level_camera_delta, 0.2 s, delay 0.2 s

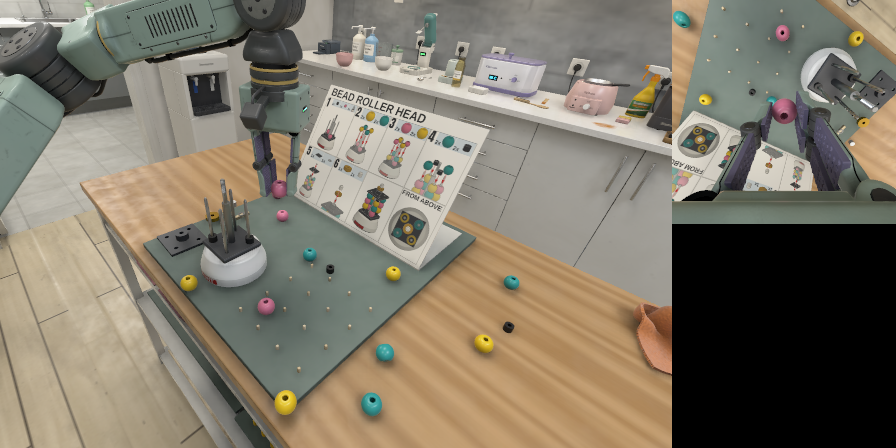R -75 254 476, 1 100 0, -97 1 24, 26. Base. Camera 470, 3 57 82, 100 -6 0

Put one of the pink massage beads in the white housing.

R420477546499479501492
